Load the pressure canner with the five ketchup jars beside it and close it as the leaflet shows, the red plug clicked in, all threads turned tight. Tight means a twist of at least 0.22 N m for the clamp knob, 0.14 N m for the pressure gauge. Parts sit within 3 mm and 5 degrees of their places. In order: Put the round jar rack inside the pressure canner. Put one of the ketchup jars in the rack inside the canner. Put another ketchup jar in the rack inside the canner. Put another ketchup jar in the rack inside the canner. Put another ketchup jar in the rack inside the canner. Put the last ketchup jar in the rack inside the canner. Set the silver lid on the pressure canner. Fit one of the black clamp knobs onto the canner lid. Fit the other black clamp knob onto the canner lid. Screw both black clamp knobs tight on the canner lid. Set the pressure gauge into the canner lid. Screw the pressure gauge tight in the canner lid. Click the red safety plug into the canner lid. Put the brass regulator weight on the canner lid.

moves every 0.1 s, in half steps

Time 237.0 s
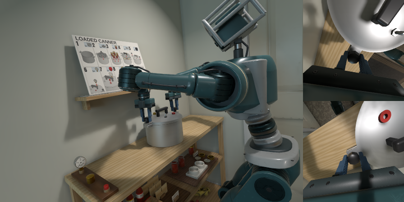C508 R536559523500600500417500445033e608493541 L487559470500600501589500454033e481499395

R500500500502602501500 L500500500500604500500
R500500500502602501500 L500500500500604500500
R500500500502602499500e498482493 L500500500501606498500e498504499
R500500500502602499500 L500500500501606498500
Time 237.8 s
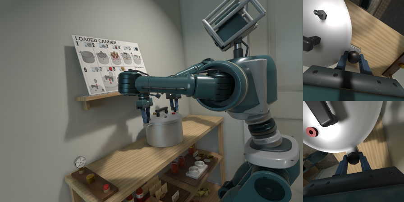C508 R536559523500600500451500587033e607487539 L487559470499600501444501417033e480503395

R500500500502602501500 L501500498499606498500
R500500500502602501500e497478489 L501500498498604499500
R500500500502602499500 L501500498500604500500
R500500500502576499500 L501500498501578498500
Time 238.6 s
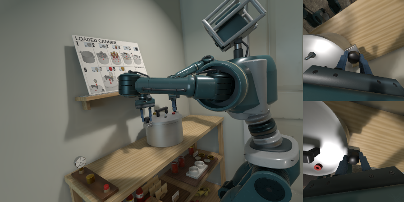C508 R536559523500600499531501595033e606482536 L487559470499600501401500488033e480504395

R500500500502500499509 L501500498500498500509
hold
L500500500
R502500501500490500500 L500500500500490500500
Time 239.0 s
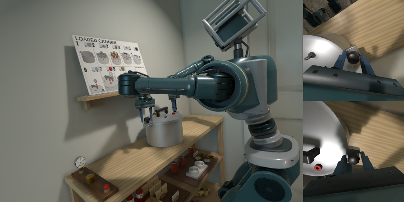C508 R536559523500600500530500595042e606482536 L487559470499600501401500486042e480504395

R500500500500452500500 L500500500500452500500
R500500500498416499500 L500500500500414500500
R499500502498400499500e503516509 L500500500500398500500e502490501
R500500500498398501500 L500500500500396500500
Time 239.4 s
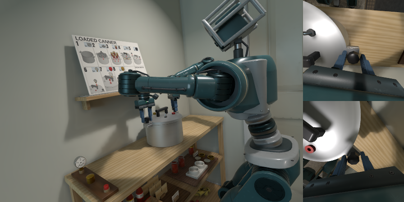C508 R536559523500600500469500595042e607485538 L487559470500600501428500431042e480503395

R500500500499398502500 L500500500500394500500
R500500500500398500500 L500500500500394500500
R500500500498398499500e501514504 L500500500500396500500e502488501
R500500500498398499500 L500500500500396500500
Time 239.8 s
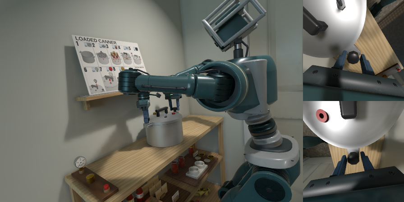C508 R536559523500600500411500546042e607489539 L487559470500600501499501400042e480502395

R500500500498398499500 L500500500500394500500
R500500500498398499500 L500500500500394500500
R500500500498398501500e503510505 L500500500499396502500
R500500500499398502500 L500500500499396502500
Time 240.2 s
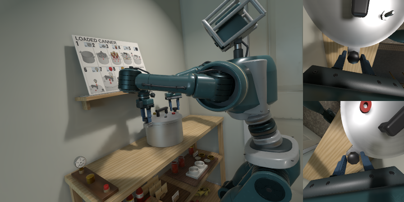C508 R536559523500600500402500480042e608492541 L487559470500600501564501423042e481500395

R500500500500398500500 L500500500500396500500e502486499
R500502500498408499500 L500500500500404500500
R500500500498446499500 L500500500500442500500
R500500500500482500500 L500500500
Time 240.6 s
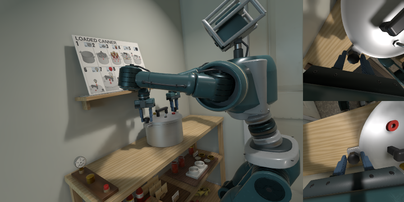C508 R536559523500600500432500426042e608495542 L487559470500600501597500477042e481498395

hold
R501500498500500500460 L500500500500500500460
R500500500500500500460 L500500500500500500460
R500500500500502500461 L500500500500502500463
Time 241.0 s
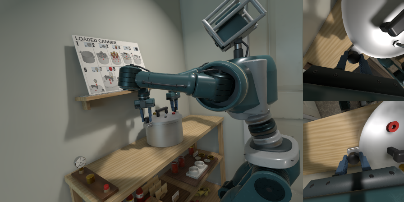C508 R536559523500600500433500426033e608495542 L487559470500600501597500478033e481498395

hold
R500500500500510500500 L500500500500510500500
R500500500500546500500 L500500500500548500500
R500500500502584501500e499486496 L500500500500586500500
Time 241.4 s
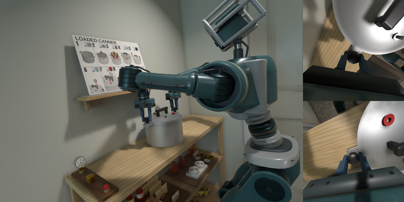C508 R536559523500600500422500437032e608494542 L487559470500600501593500462032e481499395

R500500500502600501500 L500500500500602500500
R500500500502602499500 L500500500500604500500
R499500502502602499500e496482493 L500500500500606500500
R499500502502602499500 L500500500501606498500
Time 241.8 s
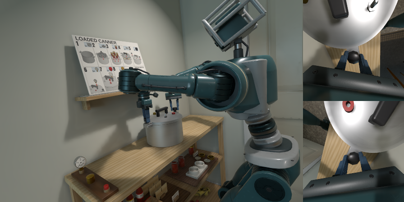C508 R536559523500600500402500518032e608491540 L487559470500600501529501404032e480501395

R499500502502602499500 L500500500501604498500e499502496
R500500500502602499500 L500500500501604498500
R500500500502602499500 L500500500500606500500
R500500500502602499500e497480491 L501500498501606498500
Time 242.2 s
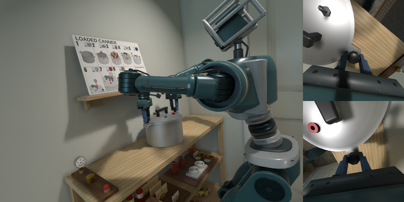C508 R536559523500600500442500582032e607488539 L487559470500600501452501412032e480502395

R500500500502602501500 L501500498501604498500
R502500501502602499500 L501500498500604500500
R502500501502602499500e495478488 L501500498500606500500e500502500
R502500501502594499500 L501500498501596498500
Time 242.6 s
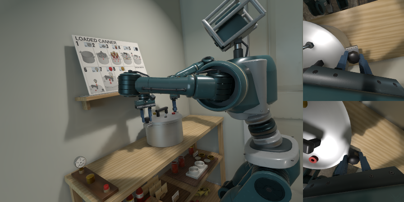C508 R536559523500600499515501599032e607484537 L487559470499600501404500472032e480504395

R502500501502556499500 L501500498501556498500
R500500500502518499500 L501500498498518499500
hold
hold
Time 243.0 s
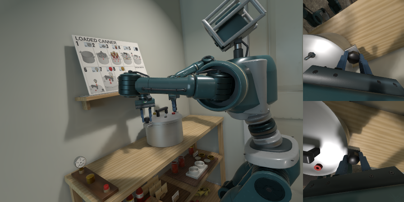C508 R536559523500600499531501595032e606483536 L487559470499600501401500487032e480504395

R502500501502500499510 L501500498500500500510
hold
hold
hold
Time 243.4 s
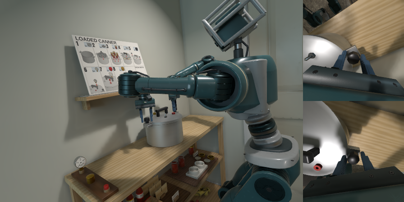C508 R536559523500600500531500595042e606482536 L487559470499600501401500487042e480504395

R500500500500490500500 L499500502500490500500
R500500500500452500500 L500500500500452500500
R500500500500416500500 L500500500500414500500
R498500499498400499500e502514507 L500500500500398500500e502490501
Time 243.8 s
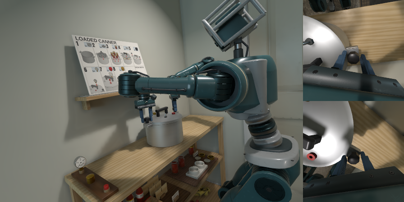C508 R536559523500600500488500599042e607484537 L487559470500600501416500446042e480504395

R500500500498398499500 L500500500500396500500
R500500500498398501500 L500500500500394500500
R500500500498398501500 L500500500500394500500
R500500500500398500500e500514506 L500500500500396500500
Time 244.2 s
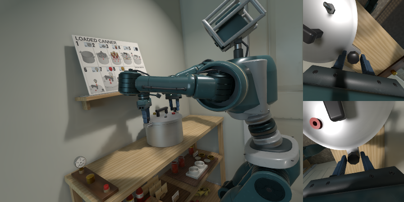C508 R536559523500600500428500570042e607488539 L487559470500600501470501405042e480503395

R500500500500398500500 L500500500500396500500
R500500500498398499500 L500500500500394500500e502488501
R500500500498398499500 L500500500499394502500
R500500500498398499500 L500500500499396502500
